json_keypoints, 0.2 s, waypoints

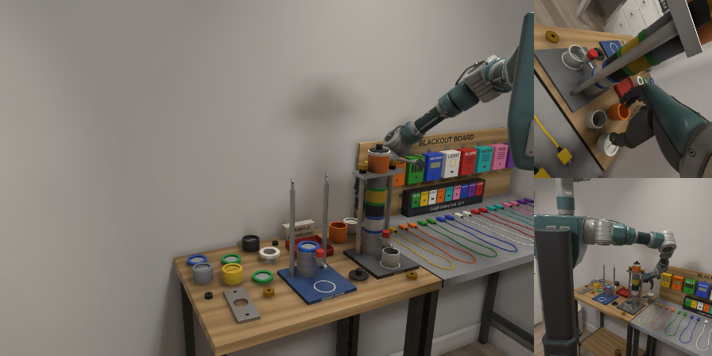R 480 -443 129, 24 -5 -97, 21 98 0, 61, tips 15 9 124, 23 85 126, 7 85 125, -10 40 66, -22 39 60. Base. Camera 93 777 595, 51 -81 -29, -85 -53 -1
{"arm": {"points": [450.7, -436.6, 245.5, 470.9, -482.5, 129.2, 488.4, -403.0, 129.3], "thumb": [15.1, 8.7, 124.2], "index": [23.4, 84.9, 125.5], "middle": [6.7, 85.4, 125.2], "ring": [-9.9, 40.1, 66.1], "little": [-21.6, 38.8, 59.6]}, "base": [0.0, 0.0, 0.000]}

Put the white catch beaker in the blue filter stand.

{"arm": {"points": [451.4, -433.0, 205.4, 471.9, -479.1, 89.1, 489.4, -399.4, 89.2], "thumb": [15.0, 8.5, 124.3], "index": [23.4, 84.8, 125.6], "middle": [6.8, 85.9, 125.1], "ring": [-10.0, 40.2, 65.4], "little": [-21.4, 38.8, 59.6]}}
